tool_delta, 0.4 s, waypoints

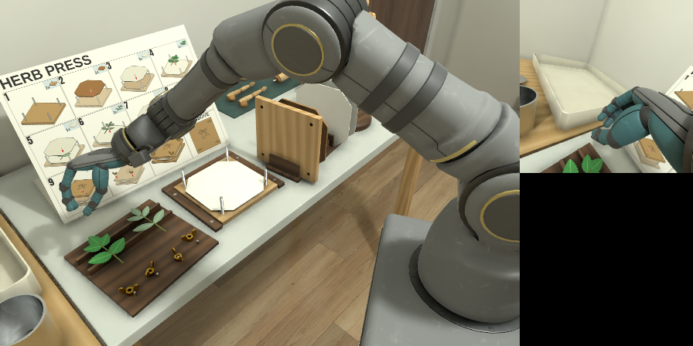R -306 457 509, -31 85 -42, -95 -25 19, 13, tips 13 26 104, 18 52 105, 3 52 105. Base. Camera 586, -2 61 79, 100 2 0

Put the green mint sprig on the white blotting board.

R507457541541474412501t500500500i499500500m500501500 B500500500
